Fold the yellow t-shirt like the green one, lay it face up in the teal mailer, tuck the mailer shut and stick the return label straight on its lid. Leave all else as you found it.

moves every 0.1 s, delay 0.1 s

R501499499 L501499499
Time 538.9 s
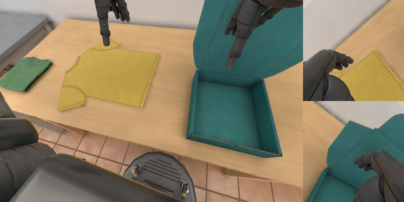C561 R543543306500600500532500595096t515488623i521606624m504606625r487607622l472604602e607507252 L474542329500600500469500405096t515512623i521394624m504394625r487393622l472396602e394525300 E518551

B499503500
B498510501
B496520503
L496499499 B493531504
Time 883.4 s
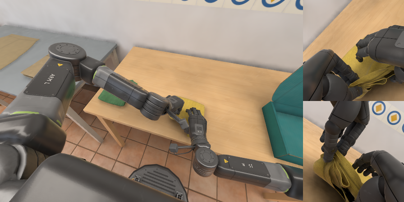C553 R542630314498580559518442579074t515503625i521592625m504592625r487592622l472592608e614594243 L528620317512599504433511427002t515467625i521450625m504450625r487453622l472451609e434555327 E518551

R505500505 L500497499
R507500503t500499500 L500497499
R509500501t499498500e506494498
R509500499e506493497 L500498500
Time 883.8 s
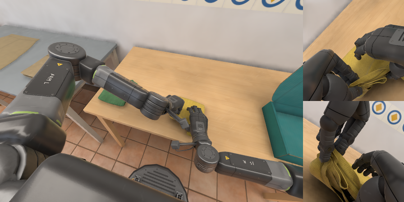C553 R545630316498580559518442579074t516503625i521592625m504592625r487592622l472592608e616592242 L528620317512599504433511427002t515467625i521450625m504450625r487453622l472451609e434555327 E518551

R508500498
R507500497
R506500497t498497499
R506500497 L499500499
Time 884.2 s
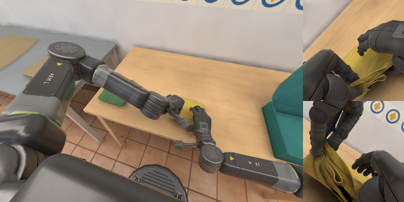C553 R548630315498580559518442579074t516503625i521592625m504592625r487592622l472592608e618590240 L528619317512599504433511427002t515467625i521450625m504450625r487453622l472451609e434554327 E518551

R506500497
R504500497t497497499 L500500499
R502500498 L500500500
hold
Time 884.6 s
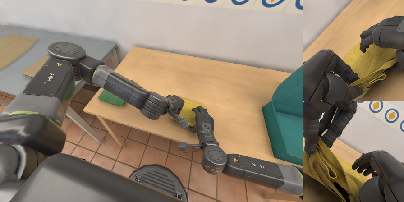C553 R550630315498580559518442579075t515502624i521592625m504592625r487592622l472592608e619590239 L528620317512599504433511427002t515467625i521450625m504450625r487453622l472451609e434555327 E518551

Rt498497500
hold
Rt499502500i500497500m500497500r500498500l500497501
R500501499500500499500t500509500i500491500m500492500r500493500l500491501
R500501498t500513500i500487500m500488500r500489500l500488501
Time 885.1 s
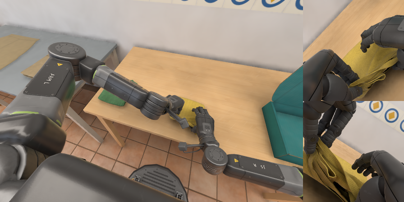C553 R550630314498581559518442579068t515505624i521588625m504588625r487589622l473588610e619590238 L528620317512599504433511427002t515467625i521450625m504450625r487453622l472451609e434555327 E518551

R499500498500500499500t500513500i500488500m500488500r500489500l500490500
R499500497499499499500t500511500i500488500m500488500r500488500l500490499
R499501497t500510500i500490500m500488500r500488500l500491500 L499499499
R500501497t500508500i500495500m500494500r500494499l500496500
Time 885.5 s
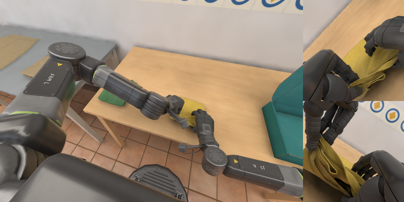C553 R550631313499581558517443580037t515520624i521572625m504572626r487573622l473573609e619590238 L528620317512599504433511427002t515467625i521450625m504450625r487453622l472451609e434555327 E518551

R499501498500500499500t500502500i500497500m500496500r500496499l500498500
R499501498t499502500r500498500
R499501498499499499500t500508498i500494499m500496499r500493500l500494500
R500502497499499499500t501519495i500489497m500494498r500493500l500494500
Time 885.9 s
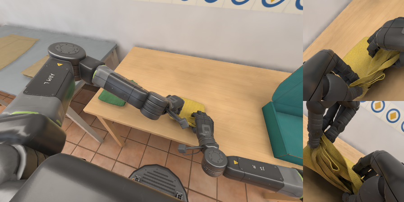C553 R550632313499581558516443580027t515526624i521568625m504568625r487568622l472570609e619590238 L528620317512599504433511427002t515467625i521450625m504450625r487453622l472451609e434555327 E518551

R500501497t501519495i500489497m500493498r500494500l500494500
R500501497499500499500t500508498i500495499m500496499r500496500l500496500
R500501498t500498501i500499501m500498500r500496500l500496500
R499501498499500499500t500496502i500500501m500499501
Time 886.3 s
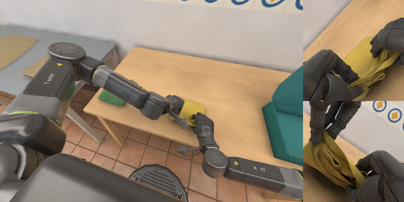C553 R550633312500582557515444581009t516538621i521561624m504562624r487561622l472563609e619590237 L528620317512599504433511427002t515467625i521450625m504450625r487453622l472451609e434555327 E518551

R499501497t499495502r500497500l500497500
R499501497499499499500r500497500
Rt499497501m500499500l500498500
R500500500r500498500l500498500
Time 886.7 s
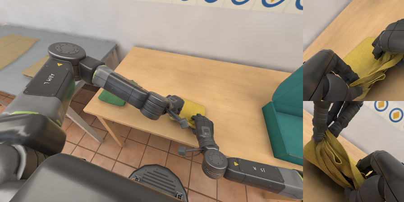C553 R550634311501583556513444582014t516533623i521561625m504561625r487558622l472560609e619590237 L528620317512599504433511427002t515467625i521450625m504450625r487453622l472451609e434555327 E518551

hold
Rt500499500
hold
Rt500499500
Ri500501501
Rt500502500i500499500m500499500
R499500498t500511497i500494498m500497499
Rt502521493i499488496m500494498r500499500
R499500497t503526489i499486495m500492497l500499500
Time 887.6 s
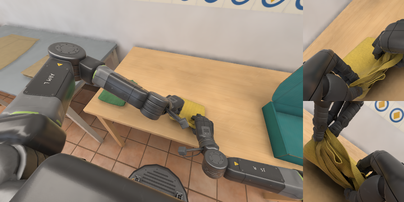C553 R550634311501583556513444582008t516536623i521559624m504559624r487557622l472558609e619590237 L528620317512599504433511427002t515467625i521450625m504450625r487453622l472451609e434555327 E518551

R499501497t503523490i499487495r500498500
Ri499486495m501493498l500499500
R500501498t503522490i499485495m501492498r500498500l500498500
Rt503523489m501492497r500497499
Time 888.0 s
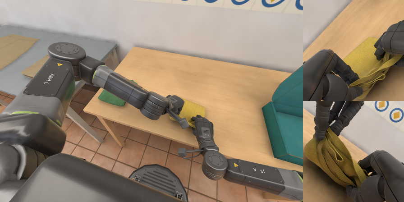C553 R550634310501583556513444582005t515539622i520559624m504558625r487556622l472557609e619591237 L528620317512599504433511427002t515467625i521450625m504450625r487453622l472451609e434555327 E518551

Rt503524489i500484494m500491497l500498500
Ri500484494r500497499l500498500
Rt503525489
Ri500483493m501491496r501497500
Rt503526488l501499500
hold
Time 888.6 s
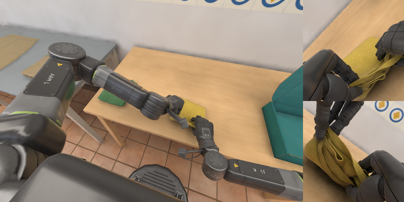C553 R550634310501583556513444582004t516538623i521558625m504557625r487554622l472554609e619591237 L528620317512599504433511427002t515467625i521450625m504450625r487453622l472451609e434555327 E518551

R499500499t503526488
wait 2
Rm500490496r500497499
Ri498483493
R500497500499499500500l500499500 L500499500501500499500
R501493500498498499500i498482493 L500498501502499499500
R502489501496498499500 L500498501502499499500
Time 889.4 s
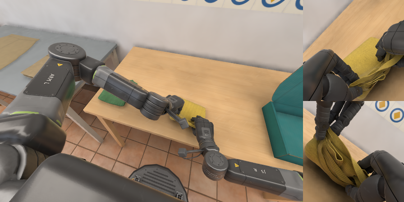C553 R550633310500584555512445583004t516538623i522558625m504556625r487552622l473553609e620590236 L528620317513599505433513427002t515467625i521450625m504450625r487453622l472451609e434555327 E518551

R502486502495497499500t503527488 L501497501503500499500
R502484502495496499500 L501498501503499498500
R502483502494495499500m501490496r500498499 L500498502503499498500
R502482502494495499500t503528487i498482493l500499500 L500497502503499498500
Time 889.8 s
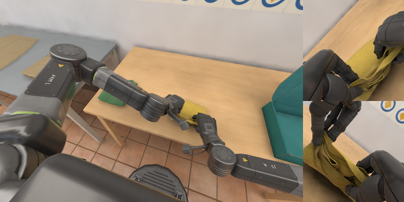C553 R551628311499588548507452587004t516538623i522557625m504556625r487552622l473552609e623584237 L528619318515598509434517427002t515467625i521450625m504450625r487453622l472451609e434556327 E518551

R503482502494496499500r500498499e508479505 L501497503504499498500
R503483502494496498500r500498500e507479506 L501498502
R502484502494496498500i497482492m500490495r500497500l500499500e506481504 L500498502503499499500
R502486502495496499500e505484501 L500497502503499499500
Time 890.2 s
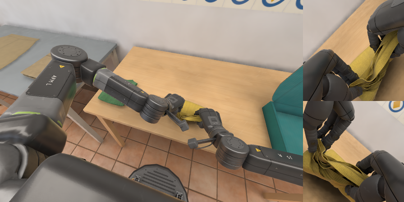C553 R552621311498591540500460592004t516538624i521557626m504555625r487551622l473551609e626575239 L529618319517598514436522427002t515467625i521450625m504450625r487453622l472451609e434557327 E518551

R502488501496497499500e504486501 L500498501503500499500
R501492500m501490496e503491502
R500495500
hold
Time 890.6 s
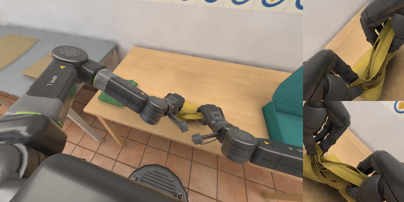C553 R553618311498593537497463593003t516538624i519557625m504555626r487549622l473551609e627571240 L529618320518597516436524427002t515467625i521450626m504450625r487453622l472451609e434557327 E518551

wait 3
Rt503529486
hold
R500496500499500500500 L500497500500499499500
R500492502499499501500 L501492502501499499500
R501488504498499501500 L502488503e501491501
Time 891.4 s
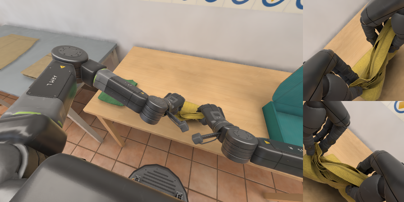C553 R553617312498593536497464593003t515538624i519557625m504555626r487549622l473551609e627570240 L529617320519597516437525427002t515467625i521450626m504450625r487453622l472451609e434557327 E518551

R502487504498499500500 L502486504502500499500e500489501
R503485505498499500500 L502485504502500498500e498489501
R503484505498499501500 L502484504502500498500e499492500
R502482506497499501500 L502481505502499499500
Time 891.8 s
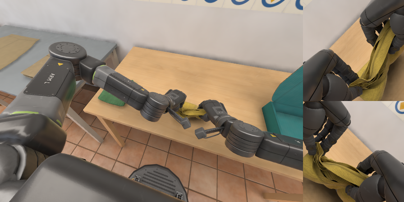C553 R554612314497594534496466594003t515538624i519557625m504555626r487549622l473551609e628565240 L530612322520596519437528427002t515467625i521450626m504450626r487453622l472451609e434553328 E518551

R502482507497498500500 L502481506502499499500
R502481508498498500500 L502480506502500498500
R503480508 L502479507
R502479509 L503477508
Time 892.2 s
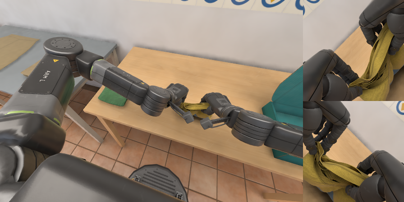C553 R555606317495595530494469595003t515538624i519557625m504555626r487549622l473551609e629561241 L531605325522595521438530427002t515467625i521450626m504450626r487453622l472451609e434551328 E518551

R503479509 L503477509e498482500
R502479509 L503477509e500481499
R502478507 L502477508
R500476504 L501476505
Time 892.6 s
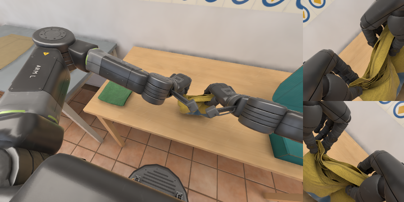C554 R557597321495595530494469595003t515538624i519557625m504555626r487549622l473551609e629555243 L533594329522595521438531428002t515467625i521450626m504450626r487453622l472451609e433542327 E518551

R500477501e500485501 L500475502
R499476499501500500500e499485501 L499475500501500500500
R500476499502500500500 L499474500502499499500
R499477498502500499500 L499475499502500499500
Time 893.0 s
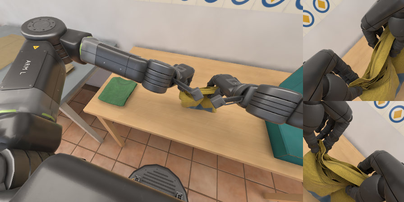C553 R557588322495595531494469595003t515538624i519557625m504555626r487549622l473551609e629550243 L533585330522595522438531428002t515467625i521450626m504450626r487453622l472451609e432536326 E518551

R499476499 L499475499
R499476499501500499500 L499475499502500500500
R499477499 L499476499e499485497
R499479497501500500500 L499477498501500499500e499486496
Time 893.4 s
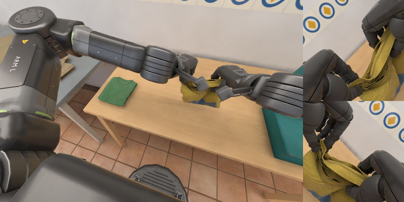C553 R557578322497594533494467594003t515538624i519557625m504555626r487549622l473551609e629545243 L533575330523594525439534429002t515467625i521450626m504450626r487453622l472451609e431531325 E518551

R498479497502500500500 L499478497501500499500e499487496
R498480496 L498480496502500499500e498488496
R498480496 L498479496
R498482496501500499500 L498481496
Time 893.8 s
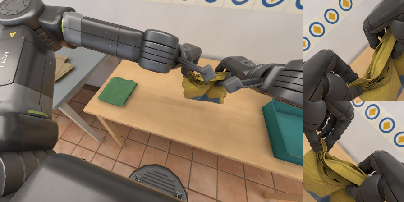C553 R557570321497594535494465594003t515538624i519557625m504555626r487549622l473551609e629541243 L533566329524593526439536429002t515467625i521450626m504450626r487453622l472451609e430525323 E518551

R498485496 L498483497501500500500
R498486496501500500500e500491498 L498485496
R499487496 L498487496
R499490497 L499490497
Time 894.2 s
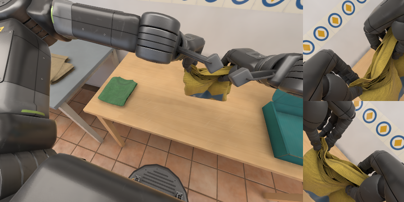C554 R556564320497593536494464593003t515538624i519557625m504555626r487549622l473551609e629538242 L533559328524593527439536429002t515467625i521450626m504449626r487453622l472451609e430522322 E518551

L499495498501500500500
hold
hold
L499499500
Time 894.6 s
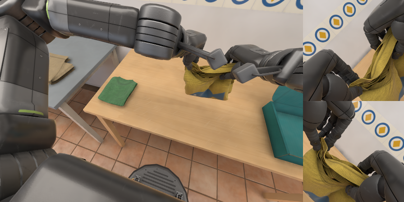C553 R556562319497593536494464593003t515538624i519557625m504555626r487549622l473551609e629537242 L533558328524593528439537430002t515467625i521450626m504449626r487453622l472451609e430521322 E518551

hold
hold
hold
hold
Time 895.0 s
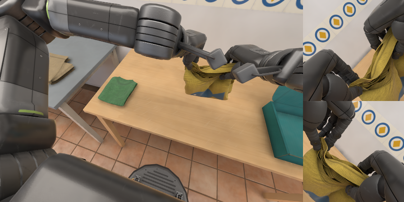C553 R556562319497593536494464593003t515538624i519557625m504555626r487549622l473551609e629537242 L533558328524593528439537430002t515467625i521450626m504449626r487453622l472451609e430521322 E518551

hold
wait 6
B500497500
B499491500
B499484500
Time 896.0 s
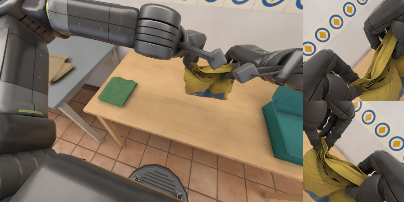C554 R556562319497593536494464593003t515538624i519557625m504555626r487549622l473551609e630537241 L533558328524593528439537430002t515467625i521450626m504449626r487453622l472451609e431521321 E518551

R503499498501500500500 B499477500
L503499497500500500500 B499470500
R502499498 B498463500
B497458500
